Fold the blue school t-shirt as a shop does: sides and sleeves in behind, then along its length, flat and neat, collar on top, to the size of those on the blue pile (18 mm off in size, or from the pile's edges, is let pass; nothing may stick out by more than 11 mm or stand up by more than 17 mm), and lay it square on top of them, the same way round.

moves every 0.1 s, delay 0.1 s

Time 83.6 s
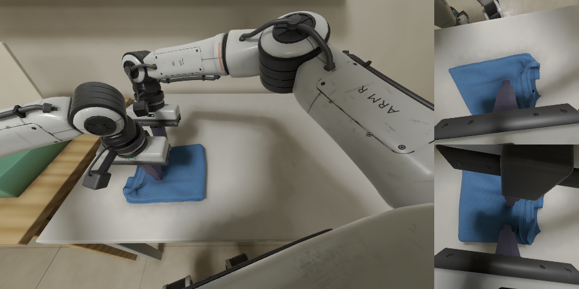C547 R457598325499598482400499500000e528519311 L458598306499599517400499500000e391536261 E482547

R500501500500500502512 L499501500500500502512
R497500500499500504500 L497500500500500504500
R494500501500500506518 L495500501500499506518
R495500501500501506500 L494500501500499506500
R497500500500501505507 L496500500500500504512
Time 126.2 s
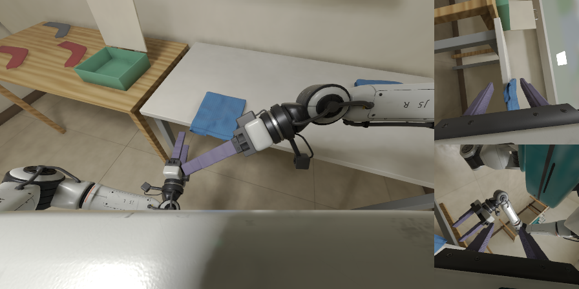C558 R485577286411543486470421447071e619538279 L468623331505505600501400505076e399582270 E500558

R497494530483527520500
R506499534484528518500
R515504535485528516500
R523510533486528513500e509519480
R529515531487527511500e507514482
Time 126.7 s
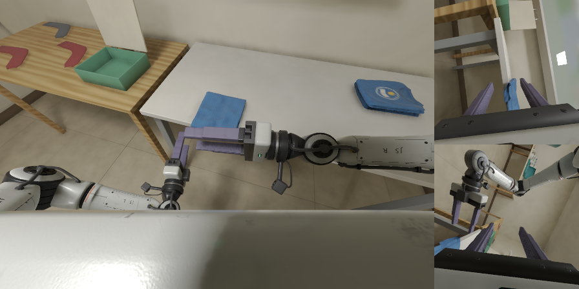C558 R488576303405512528484402488071e624552268 L468623331505505600501400505076e399582270 E500558

R533518528487526510500e507515481
R536521524488525508500
R537522518490523505500
R537522513491521503500
R535521509492519503500
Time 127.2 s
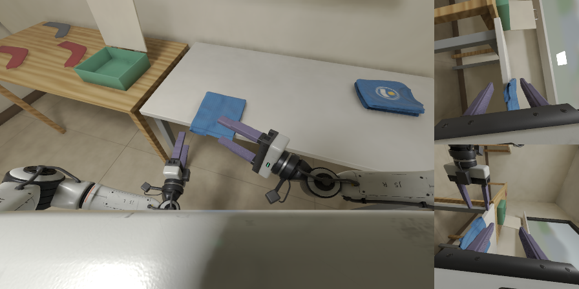C558 R507587316426510567500401515071e628558258 L468623331505505600501400505076e399582270 E500558

R531519506494516502500
R526515504495513501500
R520512502496510500500
R513508500497506500500
R507504500499503500500
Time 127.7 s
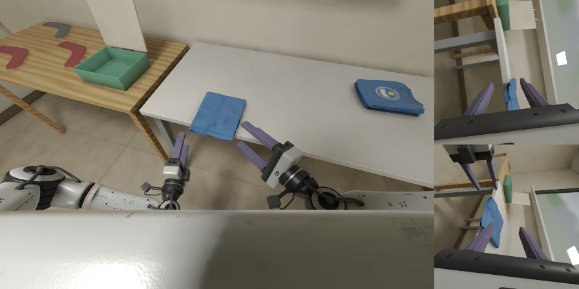C558 R521596318444516581507403524071e629560254 L468623331505505600501400505076e399582270 E500558

hold
hold
hold
hold
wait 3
R498506501501502500500 L502500500
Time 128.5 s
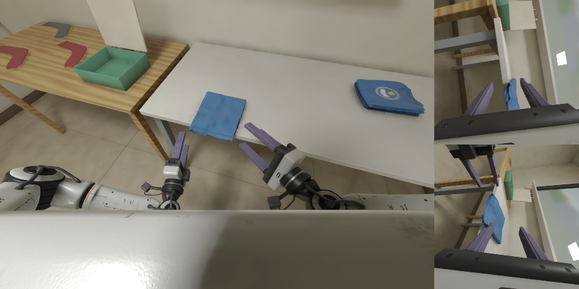C558 R523597318446516583508403524071e629561253 L468623331505505600501400505076e400582270 E500558

R496512502501503499500 L503500501500499500500
R496516503502504498500 L504500502500498500500
R496518503503505498500 L505500503501498500497
R494519503503505498500 L506501503
R493519504503506498500 L506501503500498500500
